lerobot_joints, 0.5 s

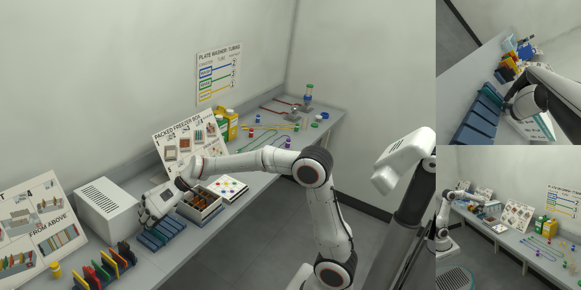R joints -8 17 100 45 53 -138, 675 233 68, 43 10 -90, 4 99 13, 0, tips 21 53 176, 23 80 178, 9 62 106, -14 57 94, -30 56 85. Torso joints 329. Base. Camera -36 800 945, 51 -69 -50, -79 -62 4
{"j1.pos": -8.1, "j2.pos": 16.8, "j3.pos": 100.2, "j4.pos": 45.3, "j5.pos": 53.5, "j6.pos": -138.1, "grip.pos": 0, "thumb_x.pos": 21.4, "thumb_y.pos": 53.1, "thumb_z.pos": 176.5, "index_x.pos": 23.2, "index_y.pos": 79.6, "index_z.pos": 177.8, "middle_x.pos": 8.8, "middle_y.pos": 61.7, "middle_z.pos": 105.6, "ring_x.pos": -13.9, "ring_y.pos": 57.0, "ring_z.pos": 93.8, "little_x.pos": -30.3, "little_y.pos": 55.5, "little_z.pos": 84.9, "t1.pos": 329.2, "forward.pos": 0.0, "left.pos": 0.0, "turn_left.pos": 0.0}

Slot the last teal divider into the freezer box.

{"j1.pos": -8.0, "j2.pos": 17.7, "j3.pos": 101.3, "j4.pos": 47.5, "j5.pos": 52.3, "j6.pos": -140.3, "grip.pos": 0, "thumb_x.pos": 21.8, "thumb_y.pos": 53.6, "thumb_z.pos": 175.9, "index_x.pos": 23.1, "index_y.pos": 79.7, "index_z.pos": 177.8, "middle_x.pos": 8.7, "middle_y.pos": 61.7, "middle_z.pos": 105.7, "ring_x.pos": -14.2, "ring_y.pos": 56.8, "ring_z.pos": 92.9, "little_x.pos": -30.0, "little_y.pos": 55.5, "little_z.pos": 85.1, "t1.pos": 329.3, "forward.pos": 0.0, "left.pos": 0.0, "turn_left.pos": 0.0}
